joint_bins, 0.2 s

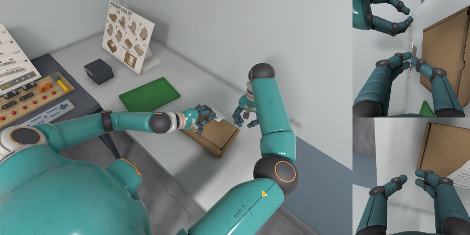R joints 98 44 -65 58 84 -103 -63, 599 -216 158, 0 -11 -99, -13 98 -11, 16, tips 0 -17 146, 12 16 146, -12 16 147. L joints 61 18 -44 113 7 -78 56, 537 -87 167, 82 -41 -39, -41 4 -91, 0, tips 0 7 146, 12 -6 147, -12 -8 147. Torso joints 476. Base. Camera 80 -233 759, 50 34 -80, 58 -81 2

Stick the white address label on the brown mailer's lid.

128 128 128 128 128 128 128 33 128 128 128 128 128 128 128 128 128 123 128 126 124 124 135 128 0 128 128 128 128 128 128 128 128 128 128 128 128 128
